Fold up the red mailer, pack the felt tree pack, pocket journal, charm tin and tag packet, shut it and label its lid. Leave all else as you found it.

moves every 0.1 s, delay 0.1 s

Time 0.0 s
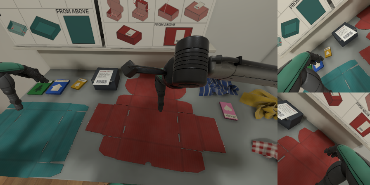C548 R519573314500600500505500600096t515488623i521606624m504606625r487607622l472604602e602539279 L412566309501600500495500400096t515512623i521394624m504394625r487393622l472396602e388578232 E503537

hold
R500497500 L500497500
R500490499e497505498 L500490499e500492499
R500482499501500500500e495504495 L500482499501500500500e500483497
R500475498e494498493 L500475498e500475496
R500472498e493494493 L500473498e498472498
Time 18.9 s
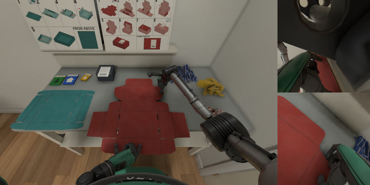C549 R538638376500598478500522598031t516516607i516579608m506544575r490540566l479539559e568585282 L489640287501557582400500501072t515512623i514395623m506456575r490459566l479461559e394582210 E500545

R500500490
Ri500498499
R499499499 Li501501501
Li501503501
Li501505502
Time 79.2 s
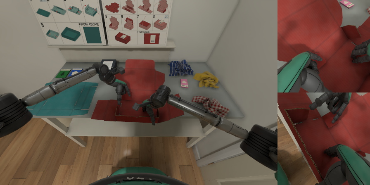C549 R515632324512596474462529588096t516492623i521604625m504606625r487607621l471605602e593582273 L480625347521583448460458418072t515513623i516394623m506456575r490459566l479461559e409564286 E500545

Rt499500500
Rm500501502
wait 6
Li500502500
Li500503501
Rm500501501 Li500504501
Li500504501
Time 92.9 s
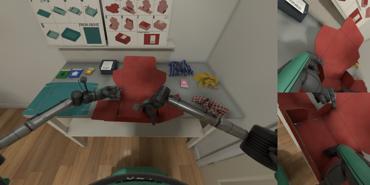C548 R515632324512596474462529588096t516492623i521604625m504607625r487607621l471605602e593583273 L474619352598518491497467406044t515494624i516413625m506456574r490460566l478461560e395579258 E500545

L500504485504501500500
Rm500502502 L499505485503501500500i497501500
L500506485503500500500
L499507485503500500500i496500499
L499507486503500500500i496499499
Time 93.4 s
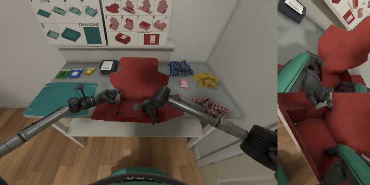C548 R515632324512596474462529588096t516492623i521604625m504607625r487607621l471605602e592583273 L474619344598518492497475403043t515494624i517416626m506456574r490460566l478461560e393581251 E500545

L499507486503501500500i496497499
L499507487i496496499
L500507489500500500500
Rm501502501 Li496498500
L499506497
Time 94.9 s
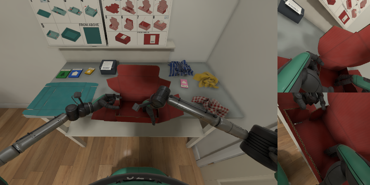C548 R515632324512596474462529588096t516492623i521604625m504607625r487607621l471605602e592583273 L473620338598518493496480402044t515494624i515413626m506456574r490460566l478461560e393583244 E500545

L499509500506500500500i495502499
L499509500507500500500
Rm500501501 L499508500507500500500
L499508500507500500500
L499508500506500500500
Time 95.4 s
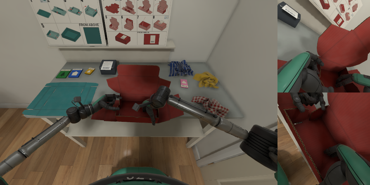C548 R515632324512596474462529588096t516492623i521604625m504607625r487607621l471605602e592583273 L473621338598518495496494400043t515494624i514414625m506456574r490460566l478461560e397588241 E500545

Lt499500500
Rt500498501m499500502 Lt497500500i497500500
Rt500496500 Lt496500500
Lt495500500i498500500
hold
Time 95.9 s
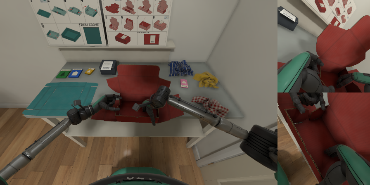C548 R515632324512596474462529588096t515488623i521604625m504607625r487607621l471605602e592583273 L473622338598518496496500400042t518492625i513413626m506456574r490460566l478461560e400590240 E500545

Rt500499500 Lt494502499
Li499501499
Lt494502499
Rt500501500 Lt494503499
Rm500500502 Lt493503500
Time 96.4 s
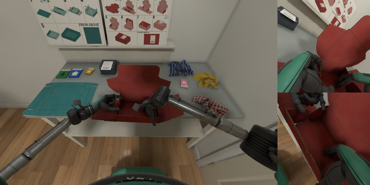C548 R515632324512596474462529588096t515486622i521604625m504607625r487607621l471605602e592583273 L473622338598518496496500400041t517491624i514414625m506456574r490460566l478461560e400590240 E500545

Rt500502501 L500506500i498500500
Rt500503501 L500507500t492504499i498499500
Rt500503501
Lt492505499
Rt500503501 Lt492506499i499499500
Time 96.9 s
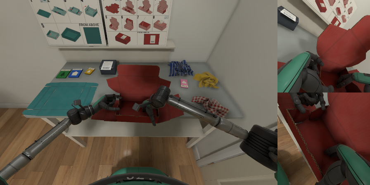C548 R515632324512596474462529588096t515487623i521604625m504607625r487607621l471605602e592583273 L473622338598518496496500400041t516491624i515414625m506456574r490460566l478461560e400590240 E500545

R503512496t500505502i500498501m500498502r500498500l500499501
R502505496t500504502i500493501m500492501r500492500l501495503 Lt491510499i498495500
R500495495i500488501m500487501r500487500l501491504 Lt491511499
R498478496i500489500m500486500r500487500l501492504 Lt491511498i498494500
R497458499t500499500i500490500m500490500r500487500l500493503
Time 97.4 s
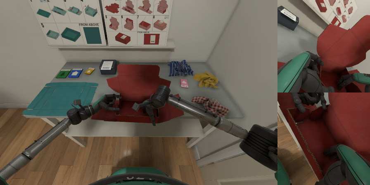C549 R515631322513595470462533587089t515492624i521594626m504598626r487596621l472597606e592582274 L473622338598518496496499400047t516496625i516412626m506456574r490460566l478461560e399590239 E500545

R500449500499498500500i500490500m500490500r500487500l500493503 Lt491507498
R506447502502495500500i500491500m500488500r500495500l500492502 Lt495498500i499502500
R520458505507487501500t500516503i500497500m500498500l500495501 Lt498485501i500514500m500500498r500500497l501500498
R534473507512477502500t500502500m500499499r500499500 Lt499473499i501526498m500500497
R544486508516471503500t500504500i500499500m500497500r500497500l500496500 Lt499472497i501526496m500500497r500500497l501500497
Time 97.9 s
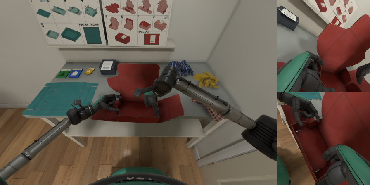C549 R520607324516596478451527583071t515498626i521583626m504586626r487585621l472587609e601574274 L473622338598518496496499400038t518490625i517417626m506456573r490460565l479461558e400590239 E500545

R547492508517469503500t500504499 Lt498488498i499510498m500500497r500500497
R548495507517470504500t500509499l500497500 Lt497505501i498494501m500500497r500500497l501500497
R547496508517470505500t500509500 Lt497514502i498484503m500500497r500500497
R546499508516473506500t500509500 Lt497515501i498483502m500500497r500500497l500500498
R544503509514476507500t501515500i500491499m500495499 Lt496513501i498485501m500500497l500499498
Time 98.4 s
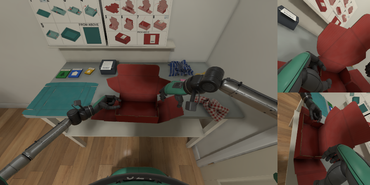C548 R544603329511598517413501549060t515506625i521581626m504582626r487582621l472583609e623556252 L473622338598518496496500400021t519479625i517430626m506456568r490460561l480461555e400590240 E500545

R543505510512479508500t500501500i500500499m500499500 Lt496511500i498487500r500499498
R541505512512480509500t500500499i500501500 Lt496509500i497488500r499498500l500499500
R540506512511481509500i500505500m500502500 L499507501t496507500i497488500m500500502r499499501l500500502
R539509511511481509500 Lt496506500m500500503r500500503
R538518512512480510500m500501500 Lt495506499i497489499m500500504l500501503
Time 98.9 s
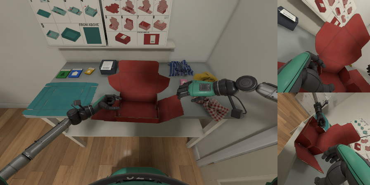C548 R564604335486592538403480512054t515512624i521581625m504581625r487582621l472584609e628546243 L473622338598518496496500400035t520489625i518422626m506456567r490459560l479460554e400590240 E500545

R533528513511480511500 Lr500500503
R517540512507486510500 Lm500500502r500500502
R498544509503492508500 Lt495504500m500500502l501500501
R478529506500496506500 Lr500500501
R468506505500497504500 Ll500500501
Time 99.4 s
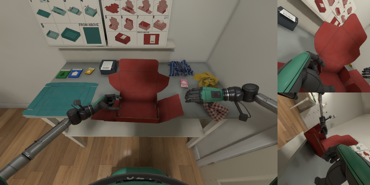C548 R573621340461581543408464485054t515512624i521581625m504581625r487582621l472583609e620566249 L473622338598518496496500400039t520492625i519419626m506456571r490459563l479461557e399590240 E500545

R466487505 Li496492500m500500501l500500501
R466480503 Lr500500501
R464480503
R462484503m500503500
R460488504499501498500m501503501
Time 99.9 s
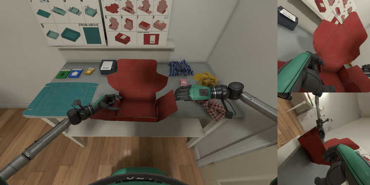C548 R556613342457580543410461483054t515512624i521581625m504580625r487582621l472584609e619567251 L473622338598518496496500400042t521493625i518415626m506456572r490459564l479461558e399590240 E500545

R459492503499501497500
R458496503500502495500e496501513
R458499503500503495500e495501515
R461505501500503494500m500499500
R464513500500504492500
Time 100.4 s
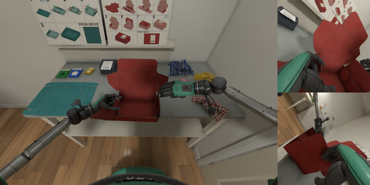C549 R537609342463582544407466486055t515512624i521581625m504582626r487582621l472584609e617567256 L473621338598518496496500400042t521493625i518415627m506456572r490459564l479461558e399590240 E500545

R469523499500504491500
R477530498499504491500
R486533497499504492500i501503501
R493529498500504493500
R498521498i502503501
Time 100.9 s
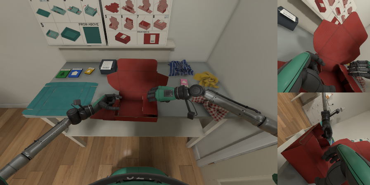C549 R524620342478586545403479493054t515512624i520580625m504582626r487582621l472584609e612571262 L473621338598518496496500400042t521493625i518415627m506456572r490459564l479461558e399590240 E500545

Ri502499500
R501504501i501498500
R501503501i501497500
hold
hold
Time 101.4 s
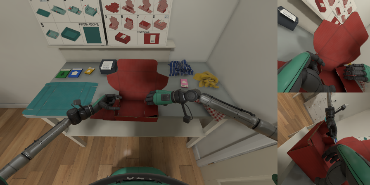C549 R524625341482587546402482495055t515512624i521583626m504582626r487582621l472584609e611572262 L473621338598518496496500400041t521492625i518416627m506456572r490459564l479461558e399590240 E500545

Ri501498500
hold
Ri500497500
R500502501499500498500t500503501i500499500m500497500r500497500l500497500
R499504502500502495500t500505501i499500500m500495500r500495500l500495500
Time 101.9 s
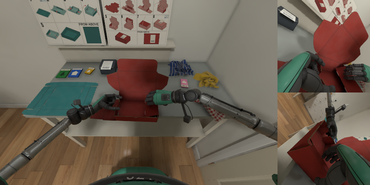C549 R524625341482587546402482495055t515512624i522582626m504582626r487582621l472583609e611572262 L473621338598518496496500400041t521492625i518416627m506456572r490459564l479461558e399590240 E500545

R497505504500504492500m500495500r500495500l500495500
R497506505501505490500t500505500m500494500r500495500l500495500
R497505506501505489500t500504500i501500500m500498500r500495500l500495500
R497506506501505489500t500504500m500500499r500495500l500494500
R497506506501505490500t499505500r500495500l500495500
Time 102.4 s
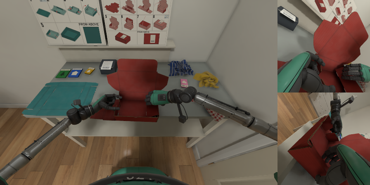C549 R523627343499588547400498502045t516519625i521583626m504576626r487574621l472575609e608573266 L473621338598518496496500400041t521492625i518416627m506456572r490459564l479461558e400590240 E500545

R497506505501505490500t499505500r500495500l500495500
R497506505501505490500t500502500r500495500l500495500
R498505504501503493500t501507498i499496500m500498500r500505500l500506500
R500504503500502496500t501509498i499494500m500497500r500506500l500507500
R502503502500501498500t500510498
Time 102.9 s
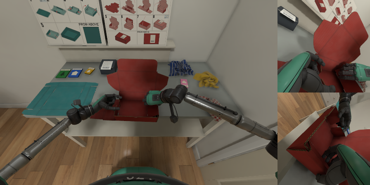C548 R523629345515586548401512510043t515521625i521583625m504577625r487571622l472573609e603576269 L473621338598518496496500400041t521492625i518416627m506456572r490459564l479461558e400590240 E500545

R502503501t501510498i500495500m500496500
R501503501501500499500t501510498i500494499
R501503501501501499500t501511498i500493499m500495499r500499500
R502503501501501499500
R502503501t502513498i500493500m500494499l500499500
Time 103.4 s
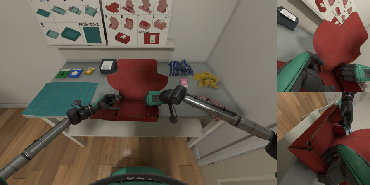C548 R524630344518585549402514511038t514525624i521580625m504576625r487574621l472576609e604576269 L473621338598518496496500400041t521492625i518416627m506456572r490459564l479461558e400590240 E500545

R502503501500500498500t503513497i500492499m500493498
R502503501501501498500t503514496i500491499m500492498r500499500
R502504501t503514496i500490499m500491498l500499500
R503504501
R503504501500500499500t503516496i500489499m500491498
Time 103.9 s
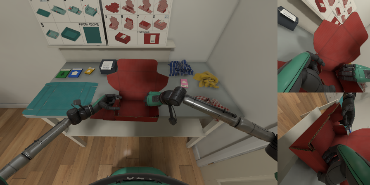C548 R524630344520584551402516512035t514528623i521580625m504576625r487573621l472575609e604576268 L473621338598518496496500400041t520492625i518416627m506456572r490459564l479461558e400590240 E500545

R503504501500501498500
R504505501500501498500t504517496i499488499m500490498
R504505501500501498500t504517495i499487498
R505505501t505518494i499486498m500489497
R505504502
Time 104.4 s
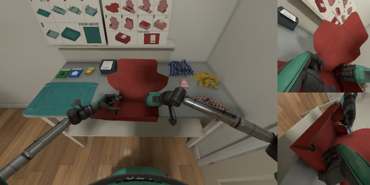C548 R525630344521583552402517513033t514529623i521580625m504576625r487573621l472575609e604576268 L473621338598518496496500400041t520492625i518416627m506456572r490459564l479461558e400590240 E500545

R506503502t505519494i500485498m501488497
R506503502
R506502502500501499500t505520493i500483497m501487496
R507502501
R507502501t505521492i499482497m500486496
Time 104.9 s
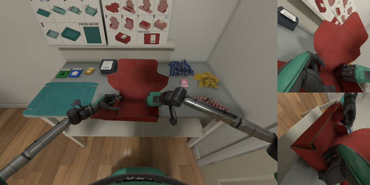C549 R526630344521583552402517513031t515531623i521579625m504576625r487573621l472575609e605576267 L473621338598518496496500400041t520492625i518415627m506456572r490459564l479461558e400590240 E500545

R505502501t504523491i499481496m500486496r500499500l500498500
R505501502
R505500502t504524491i500480496m501485496
R505500502t503526490i500480496m501485496r500499500
R504500502t503527489i500479496m501485496r500498500
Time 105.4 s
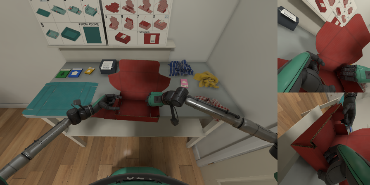C549 R527630344522583552402517513029t517532623i521578625m503574625r487572621l472573609e605575267 L473622338598518496496500400042t520492625i518415626m506456572r490459564l479461558e400590239 E500545

hold
Rt502528488i499477495m501483495l501499500
hold
Rt502530487
Rt502531486i500477495m501483494
R503500501
Rt502532484i500476494m501482493
R503499501
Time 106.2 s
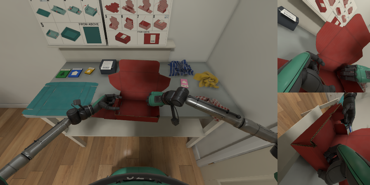C549 R527629344521583552402517513027t517534623i521577625m504574625r487570621l473572609e606575267 L473622338598518496496500400042t520492625i518415626m506456572r490459564l479461558e400590239 E500545

Rt502533483i500474493m501481493
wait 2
R503500501
hold
R503499501
hold
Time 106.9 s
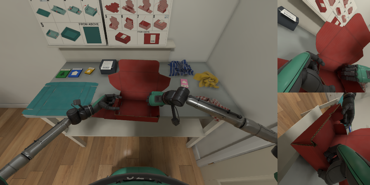C549 R528629344521583552402517514026t517534623i522577625m504574625r487570621l473572609e606575267 L473622338598518496496500400042t520492625i518415626m506456572r490459564l479461558e400590239 E500545

hold
hold
R503500501
R503499501t501532484
hold
R503499501
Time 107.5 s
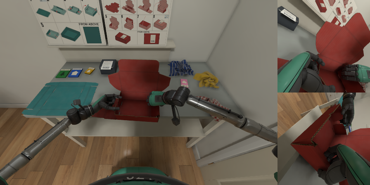C549 R528628344521583552402517514026t517534623i522577625m504574625r487570621l473572609e606575267 L473622338598518496496500400042t520492625i518415626m506456572r490459564l479461558e400590239 E500545

hold
hold
hold
R503500501
hold
R503499501t500532485m501481493
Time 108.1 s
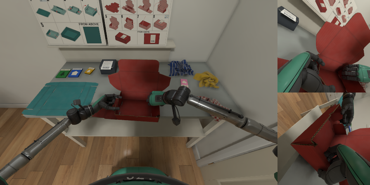C549 R528628344522583552402517514026t517534623i522576625m504573625r487570621l473572609e607574267 L473622338598518496496500400042t520492625i518415626m506456572r490459564l479461558e400590239 E500545

R502499501
R502499501
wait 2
R502500501
R502499501
R503499501
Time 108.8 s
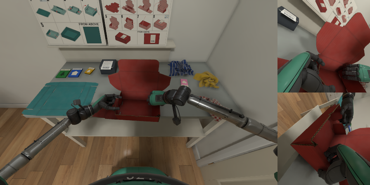C549 R528627344522583552402517514025t516534623i522576625m504573625r487570621l473572609e607574266 L473622338598518496496500400042t520492625i518415626m506456572r490459564l479461558e400590239 E500545

R503499501
hold
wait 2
R502499501
hold
R503499501t499531484m501481492
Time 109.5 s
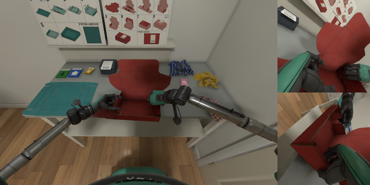C549 R529626344522583552402517514025t516534623i522576625m504573625r487570621l473572609e607574266 L473622338598518496496500400042t520492625i518414626m506456572r490459564l479461558e400590239 E500545

hold
R503500501
hold
hold
R501500500499498501500t499517494i499487498m501490497
R500499500498497504500t500500501i500500501m500499500e504493500
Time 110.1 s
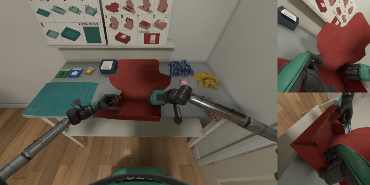C549 R529626344522583552402517514024t516534623i522575625m504572624r487570621l473572609e608573266 L473622338598518496496500400042t520492625i517414626m506456572r490459564l479461558e400590239 E500545

R499499500498497506500t500499500i500501500m500501500r500501500l500501500
R498499500498497506500t500499499i501501499m500502500r500502500l500502500
R498500500498496506500t499499499i500501499m500503500r500503500l500503500
R497499500498496506500i500502500m500504500r500504500l500504500
R497499500498497507500t499488500i500508500m500509500r500508500l500508500
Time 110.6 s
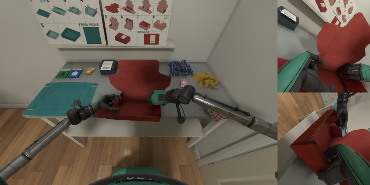C548 R528626344510586550401507507033t516528624i522579625m504575625r487572621l473574609e610571265 L473622338598518496496500400042t520492625i517414626m506456572r490459564l479461558e400590239 E500545

R497498500499497507500t499482500i500512500m500509500r500509500
R498499500499497506500t499481500i500511500m500506501l500506500
R498500500498497506500t500486499i499508500m500500501
R498500500498497506500t500498500l500502500
R498499500498497506500t500504500i499501500
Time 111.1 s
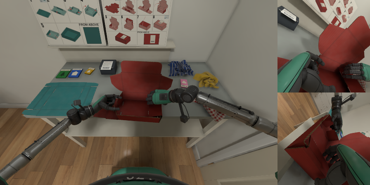C548 R526626343497588548400495502066t515507624i521593625m504583625r487582621l473583609e611570265 L473622338598518496496499400043t521493625i517414626m506456572r490459564l479461558e400590240 E500545

R498500500498497506500i500496501
R498500501499497506500i500493501m501499500
R499500501499498504500t501500500i501498500
Rt501509500i500498500m500498499
Rt502527496i500490500m500493498
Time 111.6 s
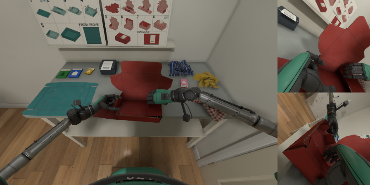C548 R525625343487588546401487498061t515510624i521590626m504581626r487582621l473584609e611570264 L473622338598518496496499400043t521493625i517414626m506456572r490459564l479461558e400590240 E500545

Rt504542489i500480499m500489497
Rt504537489i500481499m500491498
Rt503528492i500484498m500490499r500498500l500498500
Rt500508499i500491498m500491500r500493500l500492500
Rt499498503i500496499m500493501r500487500l500487500
